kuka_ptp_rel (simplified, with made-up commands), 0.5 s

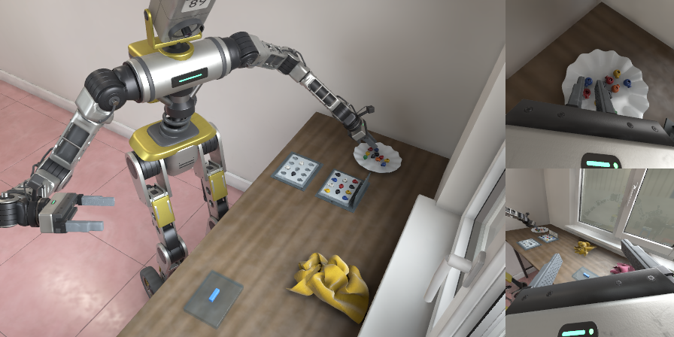R joints -10 37 47 103 -57 89 -81, 355 -376 1095, 54 84 -7, 80 -48 36, 110. L joints -32 59 11 73 17 -23 -113, 308 710 783, 50 56 -67, 75 -67 0, 21. Torso joints 455. Base. Camera 1053 -510 1821, -58 47 -67, 60 80 4

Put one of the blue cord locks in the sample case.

L: PTP_REL {A1 9.98, A2 0.38, A3 -9.70, A4 -9.71, A5 2.59, A6 5.35, A7 -2.86}
